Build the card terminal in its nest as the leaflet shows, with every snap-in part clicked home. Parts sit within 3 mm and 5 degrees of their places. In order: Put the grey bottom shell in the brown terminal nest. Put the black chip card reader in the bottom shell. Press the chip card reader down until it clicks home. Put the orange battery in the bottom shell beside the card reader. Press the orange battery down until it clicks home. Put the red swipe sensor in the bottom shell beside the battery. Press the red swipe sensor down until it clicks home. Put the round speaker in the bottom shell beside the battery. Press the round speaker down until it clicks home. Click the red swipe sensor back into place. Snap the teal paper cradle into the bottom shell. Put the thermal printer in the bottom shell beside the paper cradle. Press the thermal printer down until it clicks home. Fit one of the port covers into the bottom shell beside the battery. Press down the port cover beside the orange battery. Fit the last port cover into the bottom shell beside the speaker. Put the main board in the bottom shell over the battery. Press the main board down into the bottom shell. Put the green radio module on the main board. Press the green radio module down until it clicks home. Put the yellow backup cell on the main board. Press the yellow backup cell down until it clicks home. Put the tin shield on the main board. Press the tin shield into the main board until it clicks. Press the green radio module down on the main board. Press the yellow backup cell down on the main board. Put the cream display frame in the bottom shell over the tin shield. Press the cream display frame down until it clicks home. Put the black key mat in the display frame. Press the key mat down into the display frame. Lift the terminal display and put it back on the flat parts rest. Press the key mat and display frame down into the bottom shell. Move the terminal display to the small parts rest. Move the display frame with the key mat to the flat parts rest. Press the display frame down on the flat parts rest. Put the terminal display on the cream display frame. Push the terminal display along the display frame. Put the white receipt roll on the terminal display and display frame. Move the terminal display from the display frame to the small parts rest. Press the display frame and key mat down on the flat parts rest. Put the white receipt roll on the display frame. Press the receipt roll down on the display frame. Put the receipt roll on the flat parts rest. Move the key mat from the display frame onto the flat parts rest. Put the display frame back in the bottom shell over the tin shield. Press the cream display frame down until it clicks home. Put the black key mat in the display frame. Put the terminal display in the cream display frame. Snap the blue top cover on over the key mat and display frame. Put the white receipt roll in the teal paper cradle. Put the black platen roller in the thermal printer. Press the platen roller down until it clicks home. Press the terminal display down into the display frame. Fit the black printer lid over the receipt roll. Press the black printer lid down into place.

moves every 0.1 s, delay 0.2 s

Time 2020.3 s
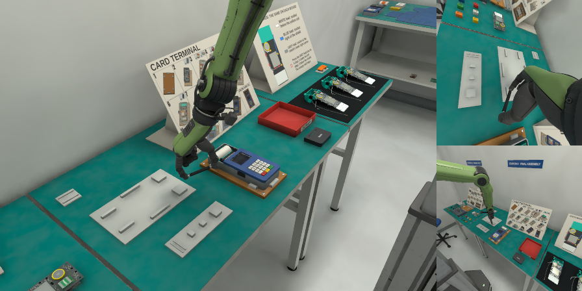C535 R491634417524597507408525471042t515507624i515584626m506545563r490543556e527514427

R508499515494490499500
R509498516494490500500
R510497517494490502500
R512497519495489504500
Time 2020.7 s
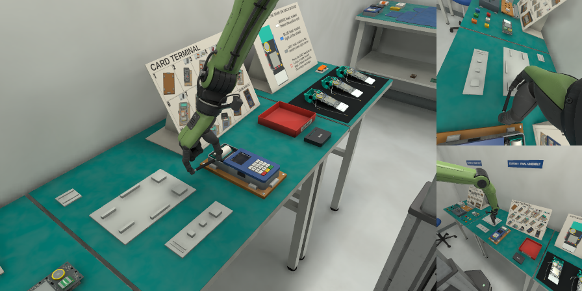C535 R494634423526597502413524456042t515507624i515584626m506545563r490543556e531516429

R513498519496489505500
R514500519497490506500
R514501519498490506500
R515502519499490507500
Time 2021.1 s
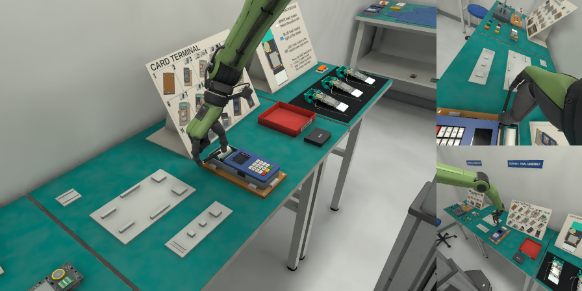C535 R499633431520598499420516442042t515507624i515583626m506545563r490543556e536520429

R516501519499490508500
R517500519500490508500
R517499519501490507500
R514497516501492506500
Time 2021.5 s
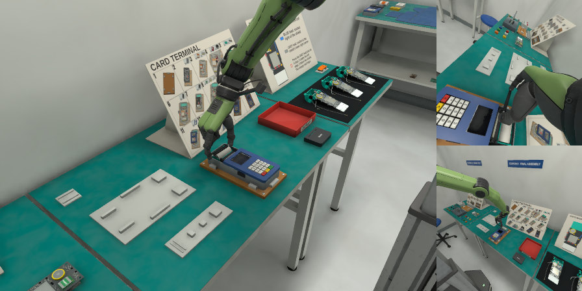C535 R505634440510599499428506431042t515507624i515583626m506545563r490543556e542526429

R511495512500494504500
R508495508500496502500
R506496506500497501500t502510500
R504497504500498501500
